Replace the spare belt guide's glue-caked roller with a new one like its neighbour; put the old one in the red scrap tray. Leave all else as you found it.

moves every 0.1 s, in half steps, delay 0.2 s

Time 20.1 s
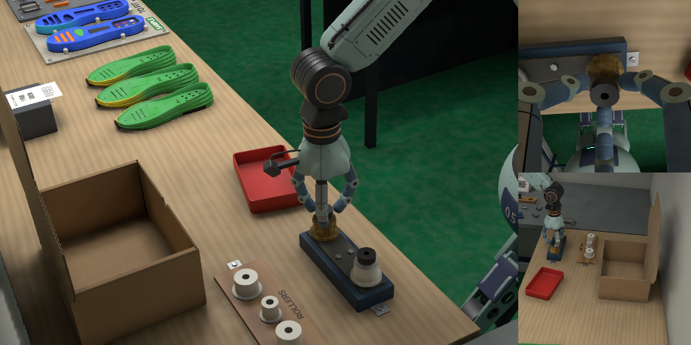C536 R514700498500600500521500598034t500474647i522512646m479512646e582588523

hold
R498500499500500500500
hold
R500500500t500506500i496498500m503498501
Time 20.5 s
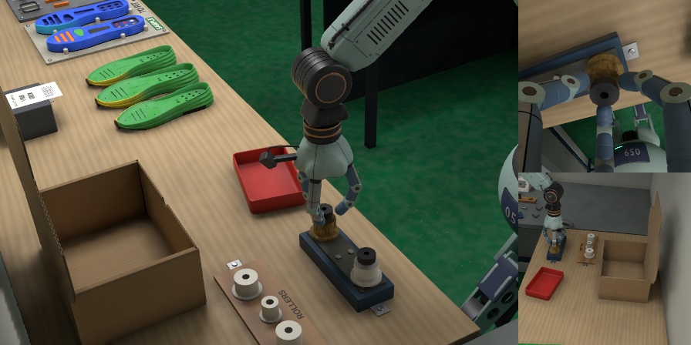C536 R514700499500600500538500592034t500474647i522512646m479512646e582588523

hold
R500500500500498500500i496498500m504498500
R500500500t500501500i498499500m505498500
R500500500500496500500i500500499m505497500
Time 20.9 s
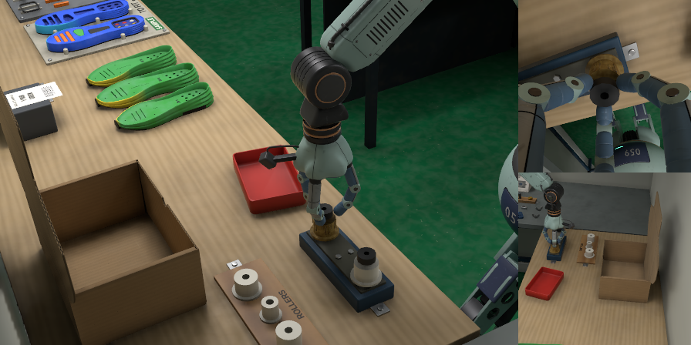C536 R514700499500600500538500592028t500478647i519511647m481511647e582588523

R502500501500492500500t500504498i496498498m503498498
R500500500500486500500t500509497i491495496m507496496
R500500500500468500500t500510496i489493496m509496495
R500500500500448500500
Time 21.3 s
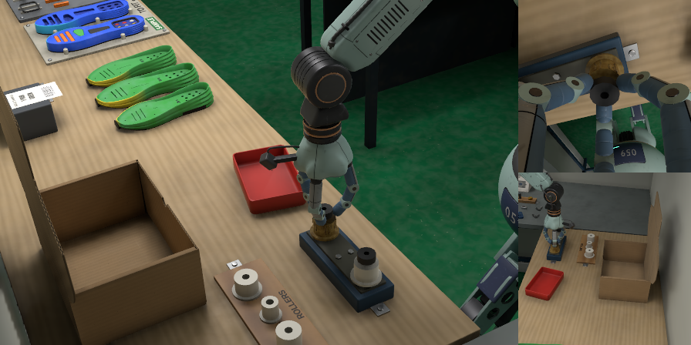C536 R514700499500600500532500595026t500479647i518511646m482509647e582588523

R500500500500424500500i491493496
R500500500500404500500m510495495
R500500500498394499500t500509496i490493495
R500500500498390499500t500510496i489492494m512494494
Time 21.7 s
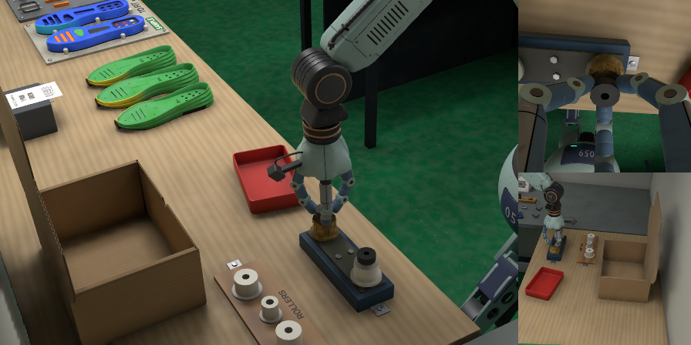C536 R514700498500600500478500598025t500480647i518511647m483510646e582588523

R500498500498390499500t500511495i488491493m513493493
R500498500500392500500t500512495i487490493m514493493
R500500500500392500500
R502498501498392499500
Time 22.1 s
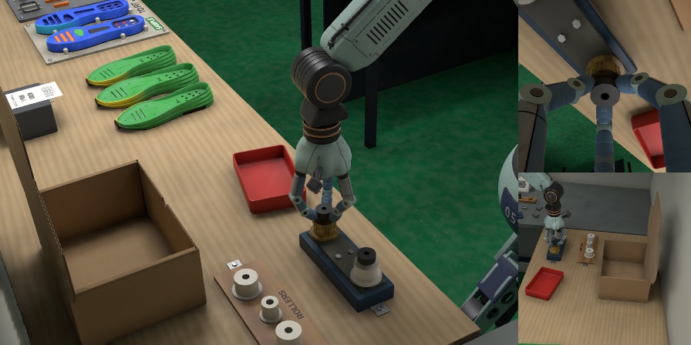C536 R514700499500600500419500558024t500480647i517511646m483509646e582588523

R500498500498392499500t500511495
R500500500500392500500
R501498498500390500500
R503498499500392500500
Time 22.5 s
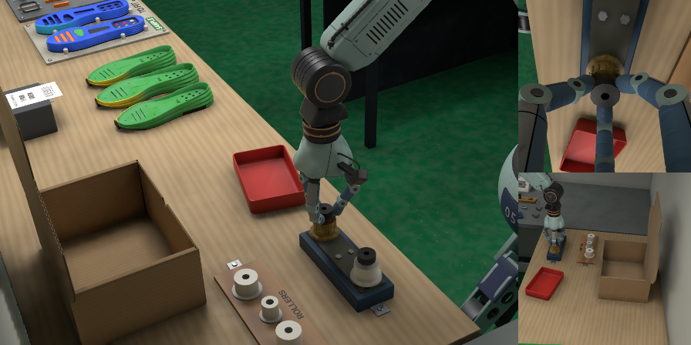C536 R514700499500600500402500480024t500480647i518511646m483510646e582588523

R502500501500392500500
R503500499501392498500
R503498499501390498500
R502498501498390499500
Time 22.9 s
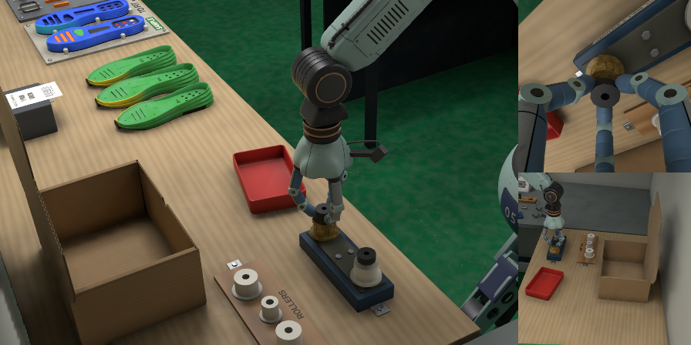C536 R514700499500600500457500410024t500480646i517511646m483510646e582588523

R502500501498392499500
R502500501500392500500
R502498501500390500500
R502498501500392500500
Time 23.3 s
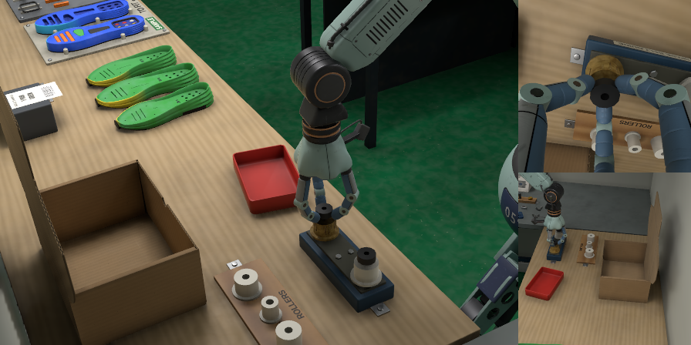C536 R514700499500600500538500407024t500480647i517511646m483510646e582588523

R502500501500392500500
R502498501500392500500
R502498501500392500500
R502500501500398500500
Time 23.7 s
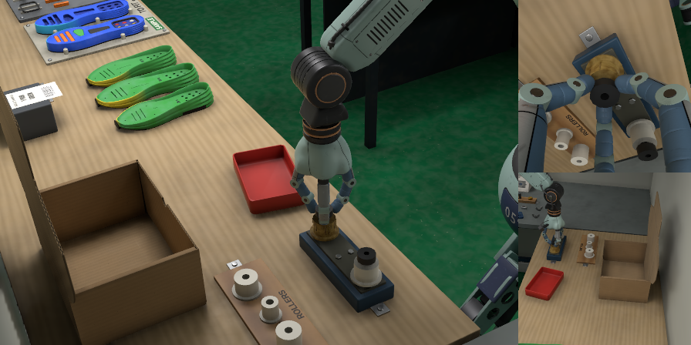C536 R514700498500600500594500465024t500480647i517510646m483509646e582588523

R502500501500438500500
R502498501501478498500
hold
R502500501500500500500
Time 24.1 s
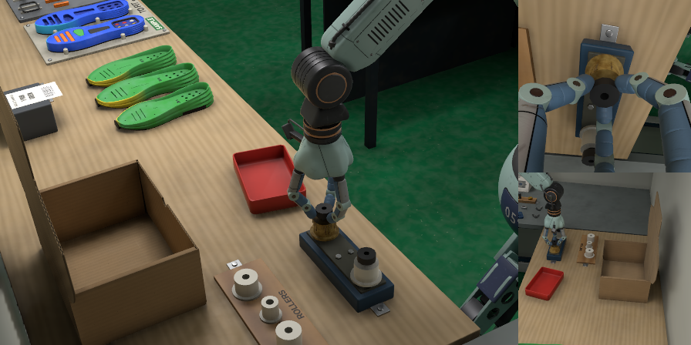C536 R514700498500600500599500513024t500480647i517510646m483509646e582588523

hold
hold
Rt500509496i491493495m510495495
R501500503500504500500t500503499i497497499m504498499
R501500503500520500500t500499500i501501500m499501500
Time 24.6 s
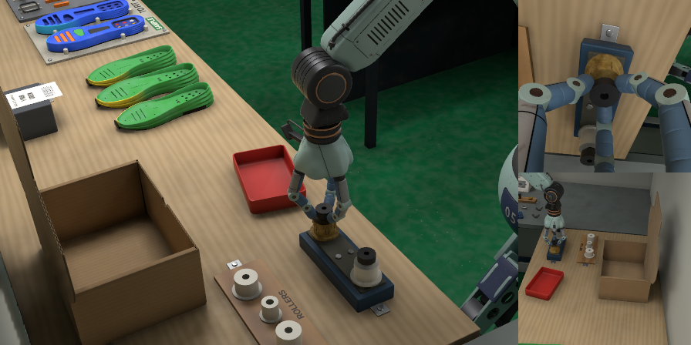C536 R514700498500600500599500513024t500480647i517510646m483509646e582588523

R500500500500542500500t500497500i503502500m497502500
R500500500500570500500t500496500i503503500m496502500
R500500500500590500500i503502500
R500500500500600500500m498501500
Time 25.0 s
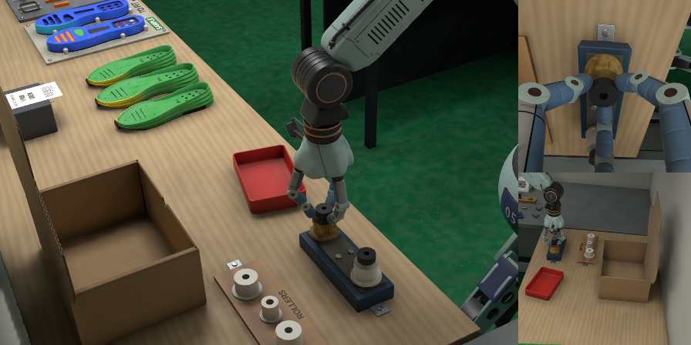C536 R514700498500600500600500490029t500477647i519511646m481511646e582588523

R500500500500602500500m499501500
R500500500502600501500
R500500500502602501500
R500500500500602500500
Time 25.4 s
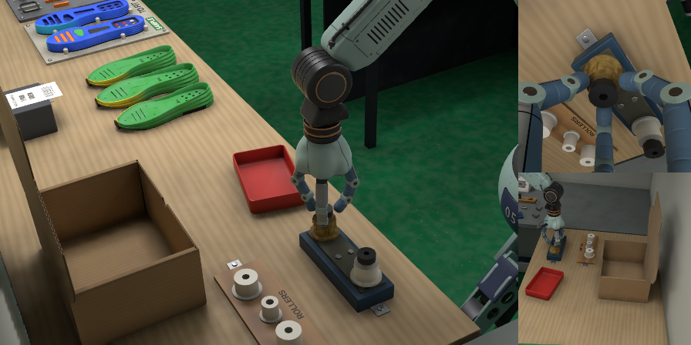C536 R514700499500600500573500432034t500474647i522512647m479512647e582588523

R500500500500600500500
R500500500500600500500
R500500500500600500500
R500500500500600500500
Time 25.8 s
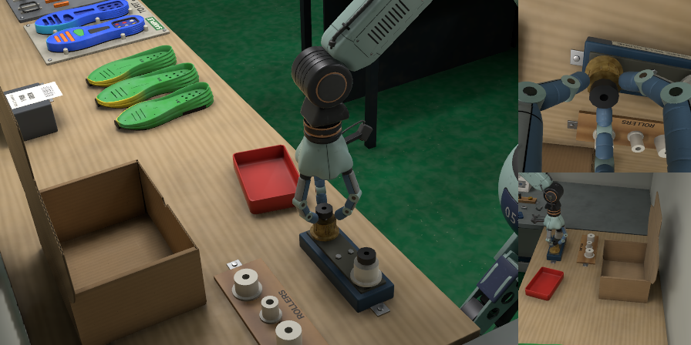C536 R514700499500600500494500400034t500474647i522512647m478512647e582588523

R500500500500600500500
R500500500500602500500
R500500500501602498500
R500500500501602498500
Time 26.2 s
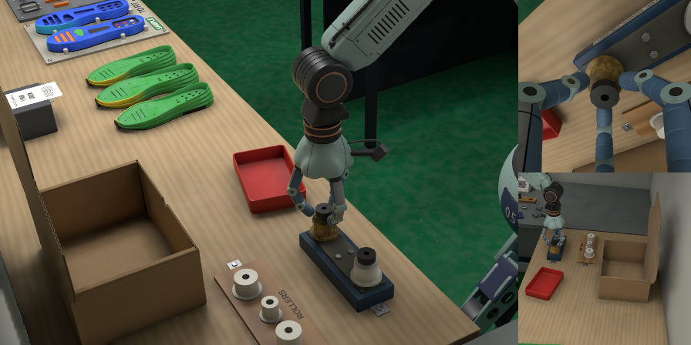C536 R514700499500600500433500425034t500474647i522512647m478512647e582588523

R500500500502600501500
R500500500502600501500
R500500500500602500500
R500500500500602500500
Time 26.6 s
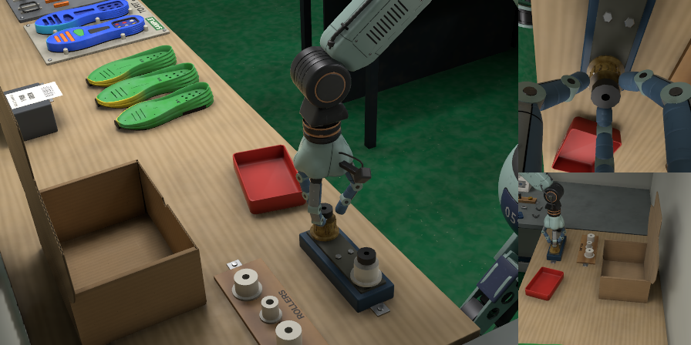C536 R514700499500600500400500493034t500474647i522512647m478512647e582588523

R500500500502602501500
R500500500502600501500
R500500500500600500500
R500500500500602500500
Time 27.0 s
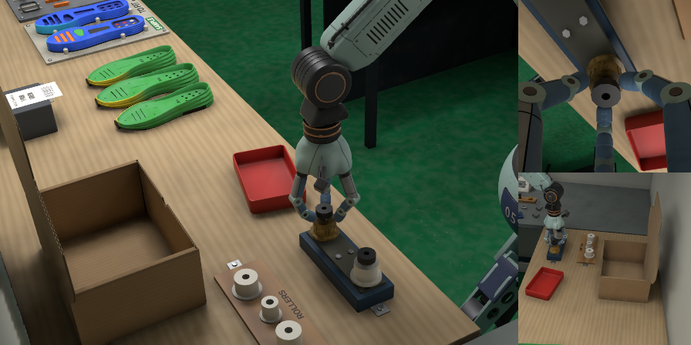C536 R514700499500600500430500572034t500474647i522512647m478512647e582588523

R500500500502600501500
R500500500502602501500
R500500500502594501500
R500500500500558500500
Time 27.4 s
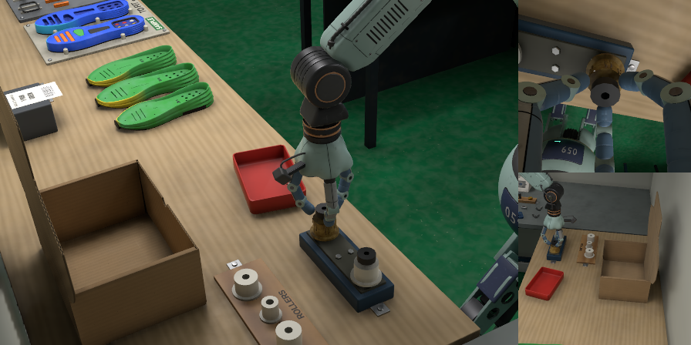C536 R514700499500600500490500600034t500474647i522512647m478512647e582588523

R500500500500520500500
hold
hold
Rt500506500i496498500m505498500
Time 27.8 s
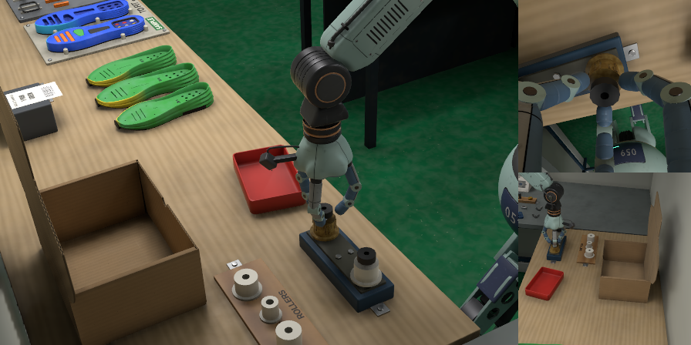C536 R514700499500600500535500594034t500474647i522512647m478512647e582588523

hold
R500500500500498500500t500506500i496498500
R500500500500496500500t500501499i495498500m505497500
R500500500500492500500t500504499i497498499m502498499
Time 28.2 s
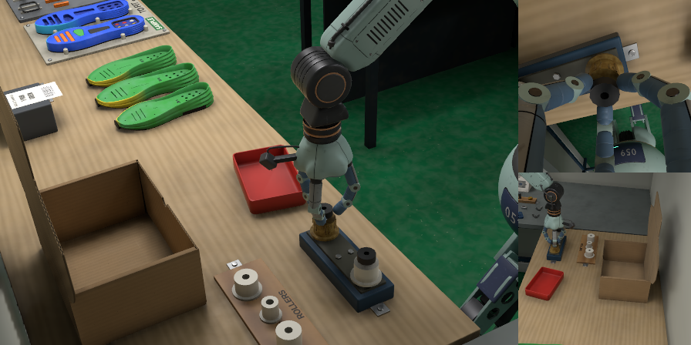C536 R514700499500600500535500594028t500478647i519511647m482511647e582588523

R500500500500484500500t500508496i492495496m507495496
R500500500500468500500t500512495i488492493m512493493
R500500500500450500500t500510496i491493495m510495495
R500498500498424499500
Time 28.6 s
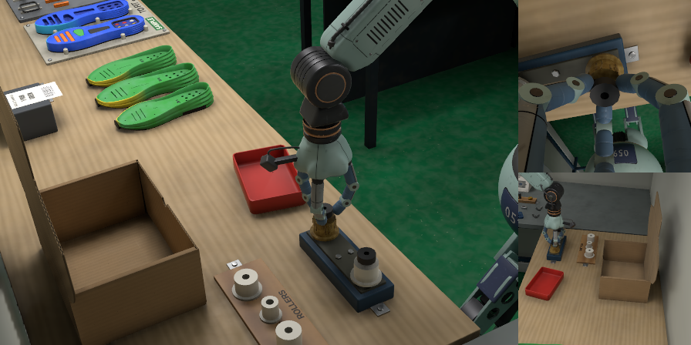C536 R514700499500600500521500598025t500479647i518511647m483509646e582588523

R500498500498404499500
R500500500500394500500i490492495m510495495
R500498500500392500500t500510496i489492494m512494494
R500498500498392499500t500511495i488491493m513493493
